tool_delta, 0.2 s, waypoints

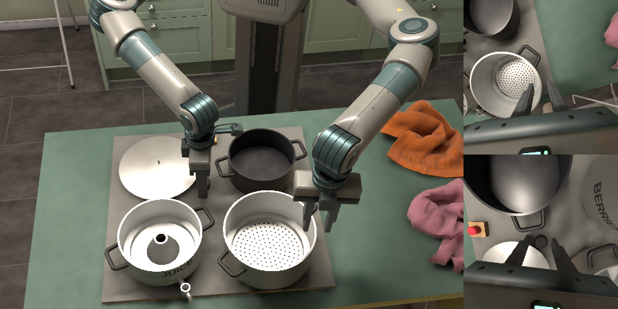R -64 1122 811, 1 100 0, -2 0 -100, 56. L 194 1019 626, 0 100 0, 100 0 -5, 36. Base. Camera 2016, 1 78 63, 100 -1 0

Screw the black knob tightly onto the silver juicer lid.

R500500500500500500500 L500499499 B500500500
